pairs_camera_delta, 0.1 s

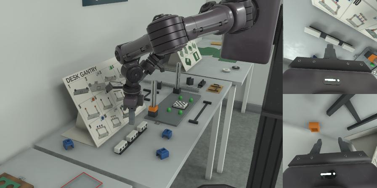R -30 -84 1605, -65 76 5, 36 37 -86, 56. L -38 109 1097, -1 92 39, 13 -38 91, 0. Base. Camera 1399, 2 -92 -39

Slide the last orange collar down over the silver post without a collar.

R: position x=-14 y=-5 z=+36 rotation rx=-0.1 ry=+5.1 rz=+2.1 | L: position x=+0 y=+0 z=+0 | base forward=+0 left=+0 turn_left=+0.0
